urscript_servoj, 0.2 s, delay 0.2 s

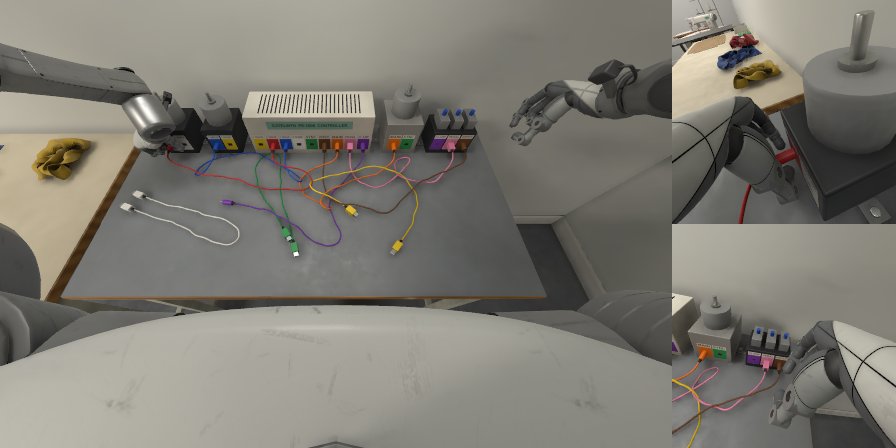R joints 106 107 -115 116 -95 35 -125, 530 -392 1048, 9 33 -94, 96 -26 0, 13, tips 16 30 122, 18 71 123, 7 47 80, -11 44 71. L joints 89 67 -124 77 -117 53 -36, 682 540 855, 37 -2 -93, -4 -100 0, 13, tips 16 -30 122, 18 -72 124, 6 -47 80, -11 -43 71. Torso joints 710. Base. Head 0 62. Camera 119 0 1390, 47 0 -88, 0 -100 0
servoj([1.8573, 1.8741, -2.0112, 2.0303, -1.6497, 0.6130, -2.1745]) # right
rq_move(223) # right
set_thumb([0.016, 0.030, 0.122]) # right
set_index([0.018, 0.071, 0.123]) # right
set_middle([0.007, 0.047, 0.080]) # right
set_ring([-0.011, 0.044, 0.071]) # right
servoj([1.5547, 1.1622, -2.1557, 1.3515, -2.0384, 0.9196, -0.6222]) # left
rq_move(223) # left
set_thumb([0.016, -0.030, 0.122]) # left
set_index([0.018, -0.072, 0.124]) # left
set_middle([0.006, -0.047, 0.080]) # left
set_ring([-0.011, -0.043, 0.071]) # left
set_torso([0.710])
set_base([0.000, 0.000, 0.0000])
set_head([-0.0010, 1.0810])

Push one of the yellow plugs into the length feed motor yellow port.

rq_move(224) # right
set_index([0.017, 0.071, 0.123]) # right
servoj([1.6067, 1.2303, -2.1671, 1.4539, -2.0631, 0.9560, -0.6069]) # left
set_index([0.017, -0.072, 0.124]) # left
set_middle([0.006, -0.047, 0.081]) # left
set_ring([-0.011, -0.043, 0.070]) # left
set_base([0.000, 0.000, 0.0001])
